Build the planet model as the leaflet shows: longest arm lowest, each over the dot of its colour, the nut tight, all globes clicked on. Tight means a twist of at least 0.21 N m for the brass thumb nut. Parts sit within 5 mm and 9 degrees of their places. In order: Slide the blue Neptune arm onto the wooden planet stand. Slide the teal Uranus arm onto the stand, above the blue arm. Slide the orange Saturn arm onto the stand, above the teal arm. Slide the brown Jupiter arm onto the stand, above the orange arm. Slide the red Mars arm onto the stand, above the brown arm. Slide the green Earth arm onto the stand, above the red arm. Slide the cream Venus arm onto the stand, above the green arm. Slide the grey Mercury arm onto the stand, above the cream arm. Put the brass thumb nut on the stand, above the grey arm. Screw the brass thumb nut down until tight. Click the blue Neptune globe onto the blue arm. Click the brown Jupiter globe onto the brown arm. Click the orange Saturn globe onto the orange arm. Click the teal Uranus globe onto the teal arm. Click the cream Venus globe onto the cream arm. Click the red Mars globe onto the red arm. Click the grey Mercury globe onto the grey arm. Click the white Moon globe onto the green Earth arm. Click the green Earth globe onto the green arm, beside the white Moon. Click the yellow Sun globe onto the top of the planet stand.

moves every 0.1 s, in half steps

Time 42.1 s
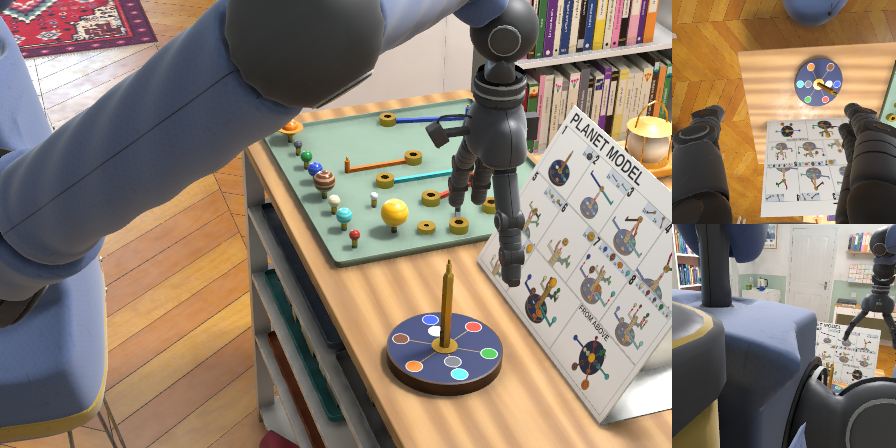C532 R542687543500600500481500598152t500408677i515590678m485590678e489581448

R496498502
B500503500
B500511500
B500521500
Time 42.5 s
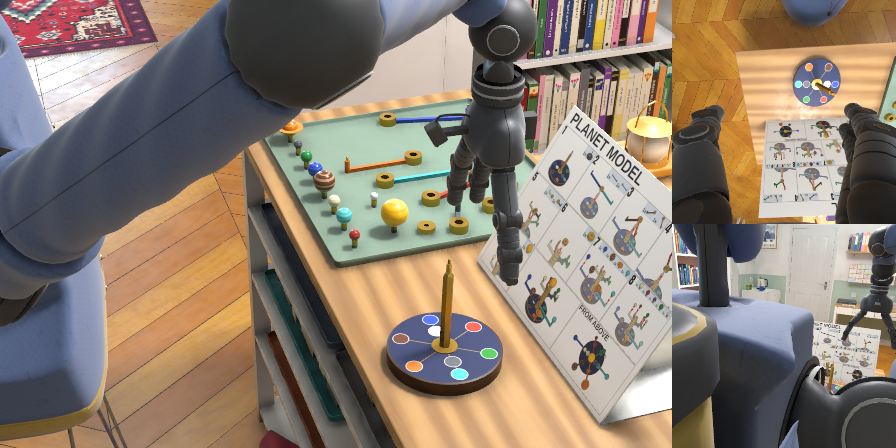C532 R542687545499600501481499598152t500408677i515590678m485590678e489581450

B500532500
B500542499
R498496505 B500550499
B500557499
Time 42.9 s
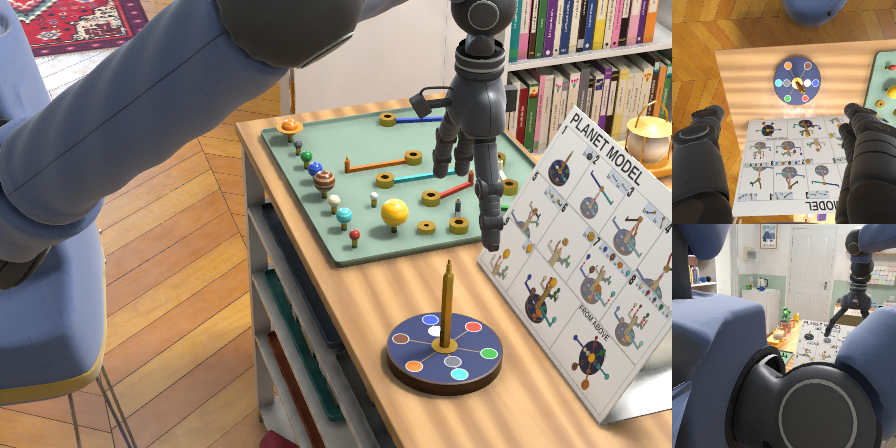C532 R538687565499600500481499598152t500408677i515590678m485590678e485580467

B500562500
B500565500
B500568499
B500569499
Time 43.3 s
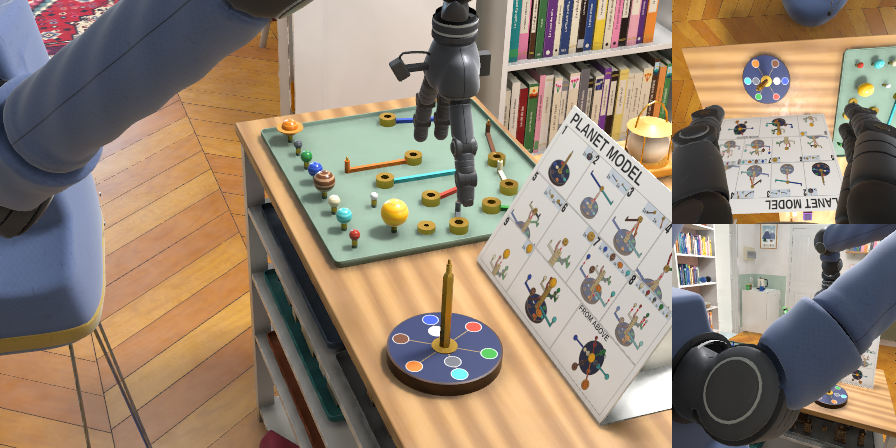C532 R533687592499600500481499598152t500408677i515590678m485590678e480581494

B500566500
B500561500
B500557500
B500549500
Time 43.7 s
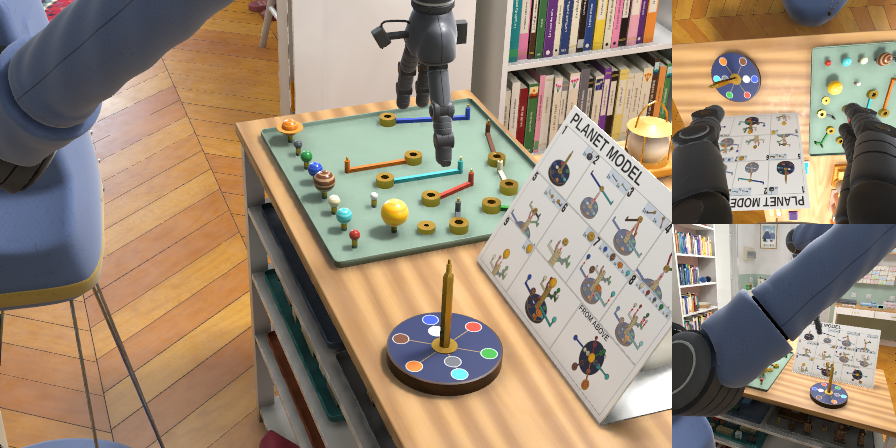C532 R529687615499600500481500598152t500408677i515590678m485590678e475581520

B500540499
B500531499
B500521500
B500509500
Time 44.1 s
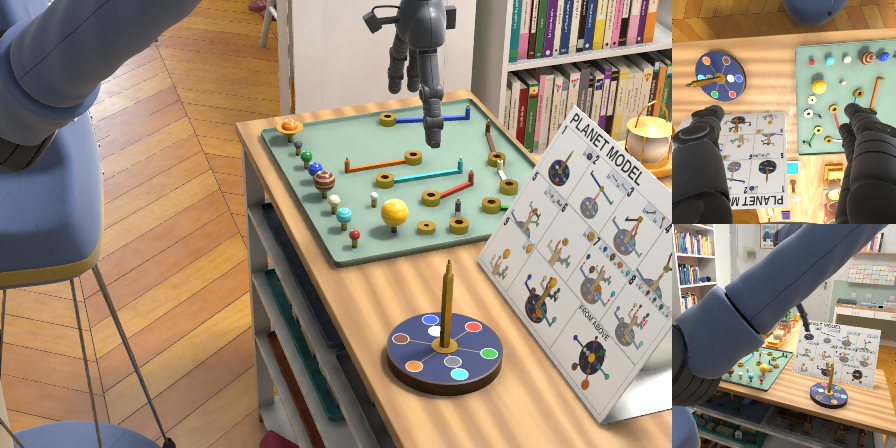C532 R526687629500600500482500598152t500408677i515590678m485590678e472581533

hold
hold
hold
hold
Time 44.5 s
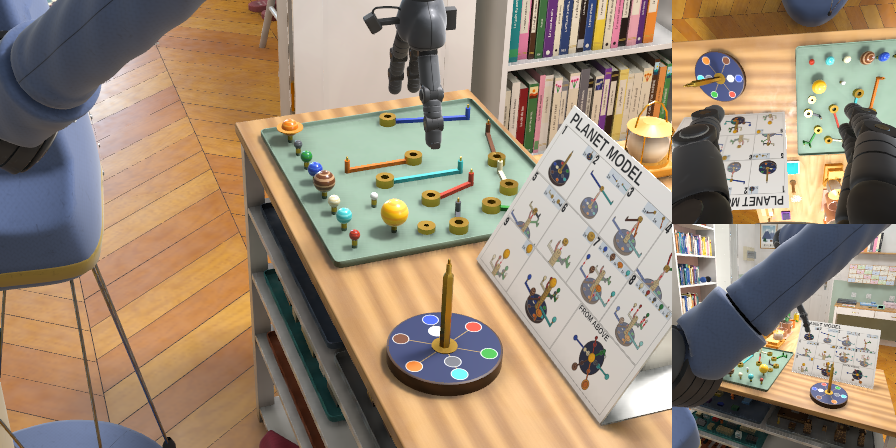C532 R526687628499600501482499598152t500408677i515590678m485590678e472581534

hold
hold
hold
hold
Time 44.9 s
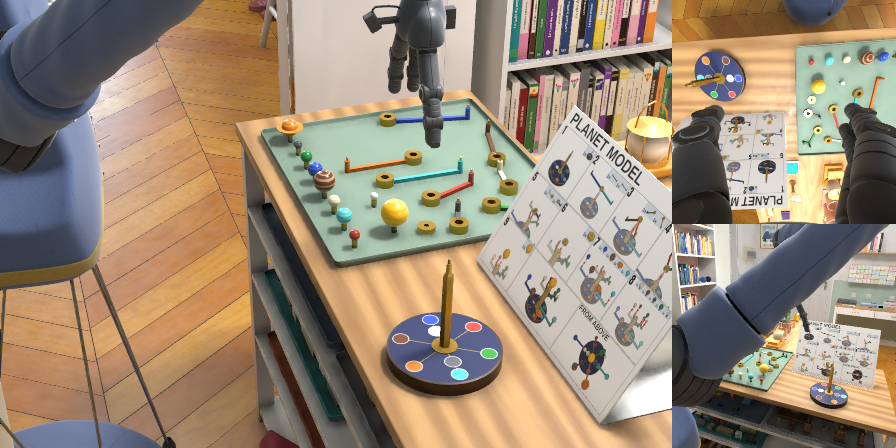C532 R526687629499600500482500598152t500408677i515590678m485590678e472581534

R497492504
R497484504e502490499
R496474502e504478498
R496464502e505470497
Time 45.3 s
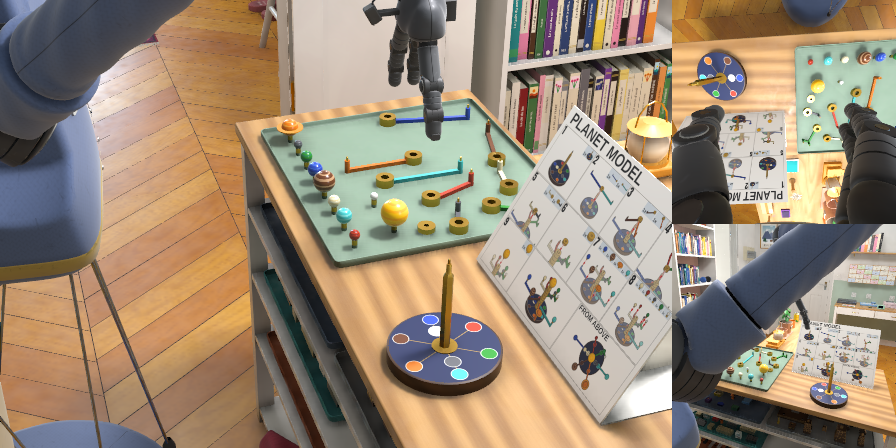C532 R526684629499600500482500598152t500408677i515590678m485590678e472578534

R496456502e504466498
R498448501e499460498
R498446501e499458498
R496452502e502460499
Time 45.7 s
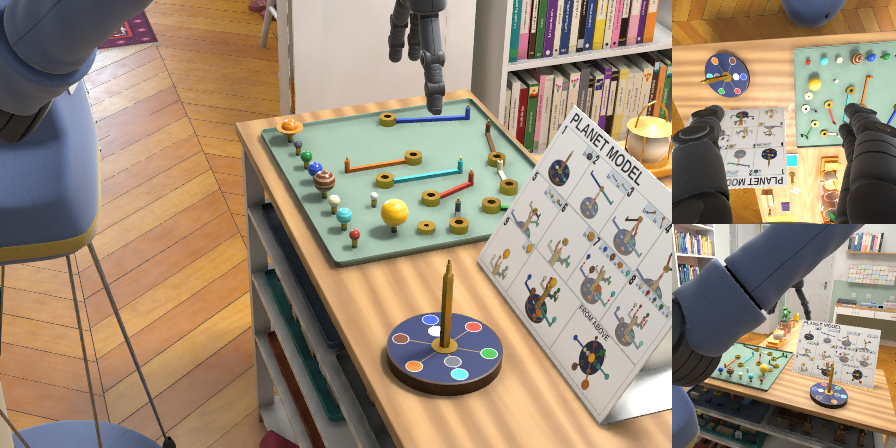C532 R526672629500600500482499598152t500408677i515590678m485590678e471568534

R497456504e504462498
R499458503e504464498
R498456501e504462498
R496454502e504462498
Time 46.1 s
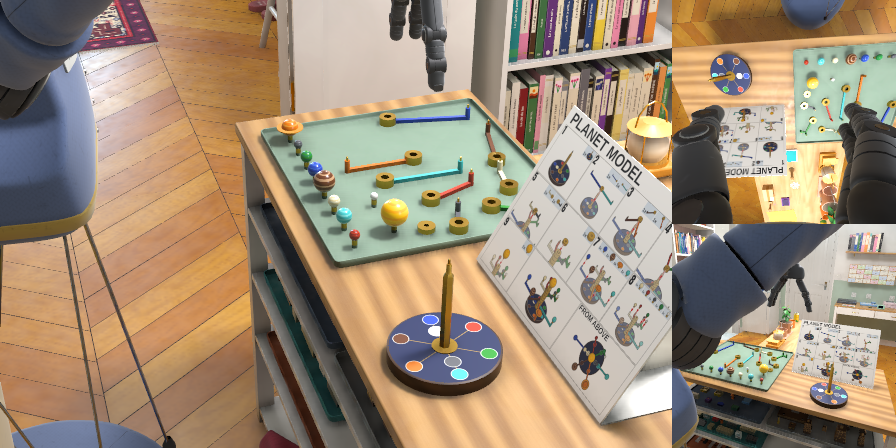C532 R526663629499600500482500598152t500408677i515590678m485590678e471559534

R496452502e502462499
R496456502e502464499
R496460502e504466498
R496462502e505466497
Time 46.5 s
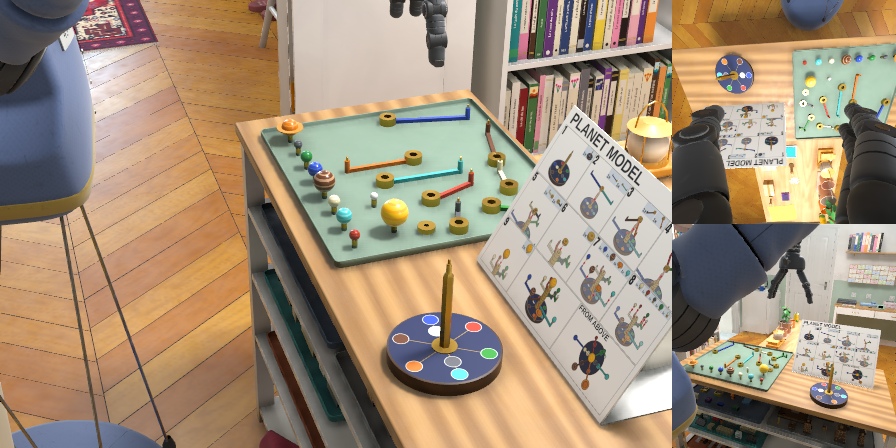C532 R526654629499600500482500598152t500408677i515590678m485590678e471550534

R496460502e504464498
R497456504e504462498
R497454504e504462498
R496452502e502460499
